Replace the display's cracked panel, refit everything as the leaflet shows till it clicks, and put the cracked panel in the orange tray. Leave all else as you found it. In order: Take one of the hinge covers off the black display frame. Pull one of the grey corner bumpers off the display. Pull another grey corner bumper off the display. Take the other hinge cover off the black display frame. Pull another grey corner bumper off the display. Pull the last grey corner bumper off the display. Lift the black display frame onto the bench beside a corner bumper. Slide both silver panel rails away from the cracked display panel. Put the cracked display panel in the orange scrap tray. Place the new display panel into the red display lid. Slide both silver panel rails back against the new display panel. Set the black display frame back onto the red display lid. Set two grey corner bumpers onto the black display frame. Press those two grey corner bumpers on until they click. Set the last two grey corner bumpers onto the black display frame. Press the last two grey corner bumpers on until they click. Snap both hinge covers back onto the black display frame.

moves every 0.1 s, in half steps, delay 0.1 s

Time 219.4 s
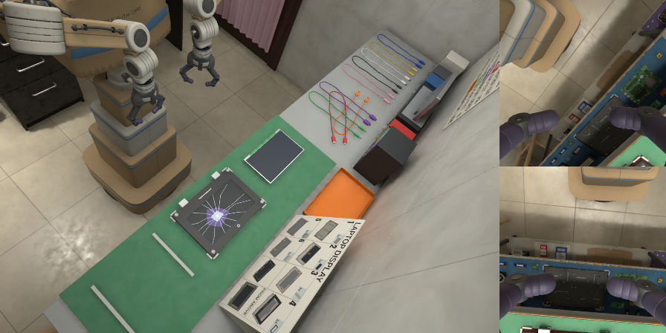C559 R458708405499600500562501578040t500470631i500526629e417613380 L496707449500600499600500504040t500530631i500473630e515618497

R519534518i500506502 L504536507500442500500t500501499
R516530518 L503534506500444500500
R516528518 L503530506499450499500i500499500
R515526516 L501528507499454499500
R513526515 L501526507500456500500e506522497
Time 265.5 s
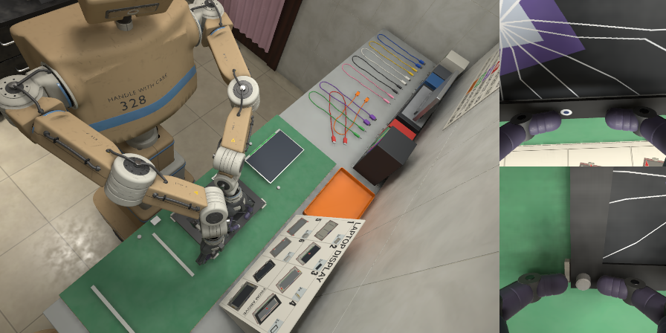C559 R521747306510599491567500575024t500479630i500520631e465656324 L545747332536588469566499575036t500527628i500474628e529661401

hold
Lt500499504
L497518506i500498505
R496498501 Lt500500504
hold
Li500498505
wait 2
Rt500505500i500495500 L497520506t500501504
Li500497505
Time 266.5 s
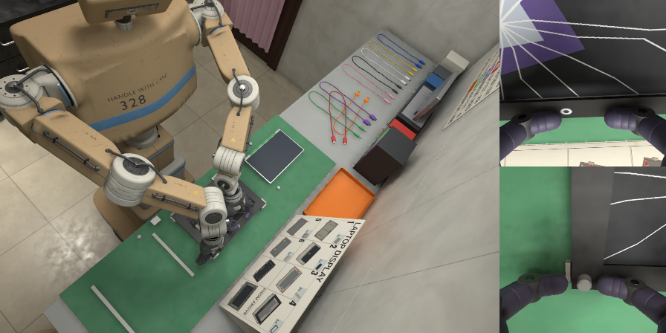C559 R521747306510599491567500575024t500479630i500520631e465656323 L545747332536588469566500575035t500526629i500474630e529661401

Ri500495500
Rt500503500i500494500 Li500497506
Rt500503500i500495500
Rt500503500i500500499 Li500496506
Rt500504500
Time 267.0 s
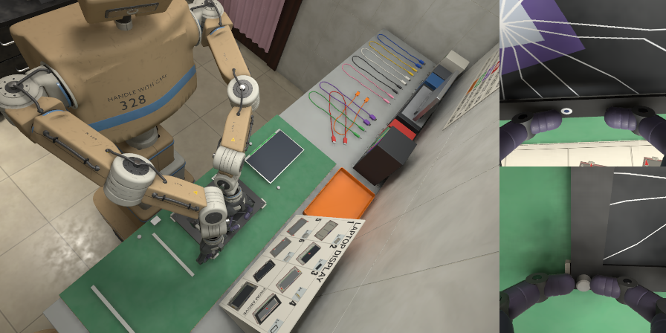C559 R521747306511599491567500575011t500485630i500513632e465656323 L545747332536588469566500575035t500526630i500475630e529661401

Rt500504499
Rt500499499i500499499 Li500495505
Rt500503497i500490496
Rt500507495i500483491
Rt500511493i500480488 Li500494505
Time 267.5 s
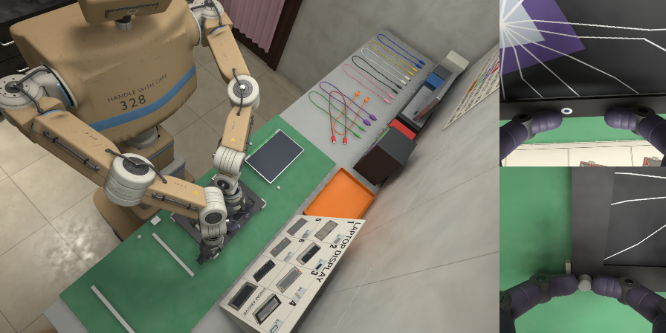C559 R521747306510599491567500575009t500488630i500514630e465656323 L545747332536588469566500575035t500526630i500475630e529661401

R497492500t500511493
R497482500t500510494i500483490
R489470494t500508495i500487492
R472462485t500507496i500488493 L497522506500500500500i500494505
R450468469 Lt500502503
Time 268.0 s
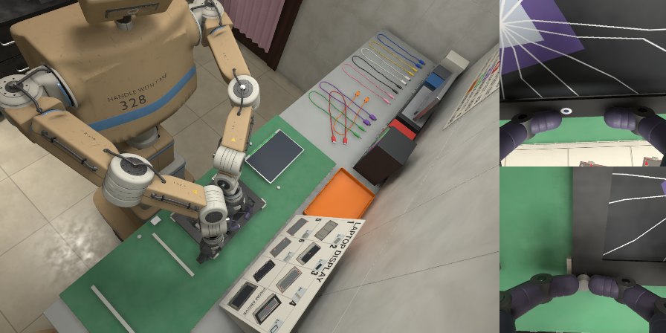C559 R520744306511599491567500575007t500489630i500512631e464654321 L545747332535588469566500575035t500526630i500474630e529660401

R427484453t500508495i500487492
R413494444t500509494i500484490 Li500493506
R411498441t500511493i500482488e424484434 Lt500502504
R409498439t500510493i500483489e420482445
R412498442t500509495i500485491
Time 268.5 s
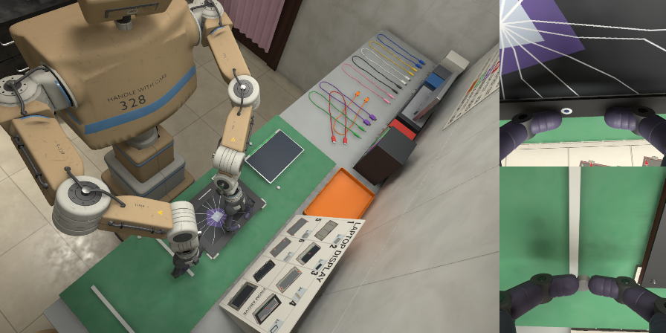C559 R501740293511599490567500575007t500489630i500512631e445647302 L545747332536588468566500575035t500526630i500475630e530660402

R416504447t500507496i500488493 Lt500502503
R423514451 Li500492505
R445524463 Li500492506
R475534485 Li500491506
R496534498
